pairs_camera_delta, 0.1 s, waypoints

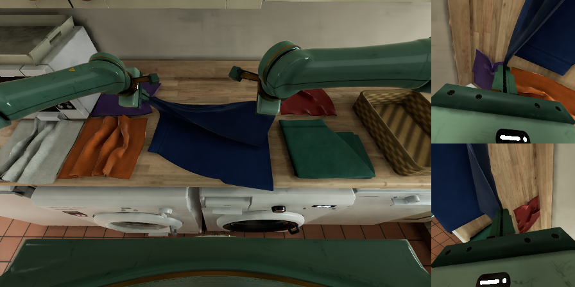R 130 -122 519, 4 2 100, 11 -99 2, 2. L -249 -165 632, 4 0 100, -6 100 1, 3. Base. Head 0 56. Camera 1520, 0 -56 -83

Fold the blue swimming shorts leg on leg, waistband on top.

R: position x=+2 y=-47 z=+4 rotation rx=-0.7 ry=+0.0 rz=+0.0 grip=-2 | L: position x=+2 y=-31 z=+13 rotation rx=-0.4 ry=+0.0 rz=-0.1 grip=-3 | base forward=+0 left=+0 turn_left=+0.0 | head pan=+0.0 tilt=-0.3
